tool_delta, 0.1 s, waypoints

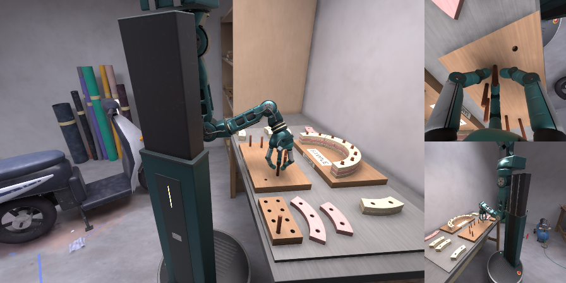R 258 479 742, 0 100 0, -64 0 77, 22, tips 0 -19 152, 16 9 152, -17 10 152. Base. Camera 573, -2 43 90, 100 5 0

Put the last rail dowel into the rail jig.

R500500492500500500501t500501500i501501500m500501500 B500500500
